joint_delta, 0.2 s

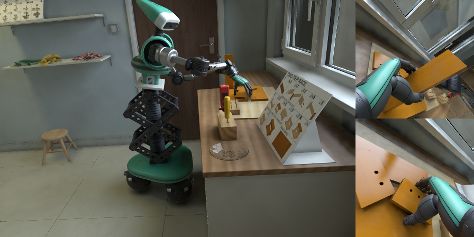R joints 84 38 -89 96 38 -81 91, 595 -148 778, 0 0 -100, 90 -45 0, 87, tips 15 -5 124, 21 97 126, 4 97 126, -13 98 122, -28 93 107. L joints 26 12 -3 89 96 -65 15, 550 58 892, -23 -97 -1, -97 23 0, 54, tips 14 -11 124, 23 -80 126, 6 -80 126, -10 -43 56, -22 -42 51. Torso joints 188. Base. Camera 184 -1836 1291, -2 93 -36, 100 -1 -9

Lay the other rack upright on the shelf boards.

R501499501499501499500503t500498500i500506499m500501500r500502500l500504499 L500500500500500500500485t502469494i499516498m499515496r500501500l501500500 B500500500
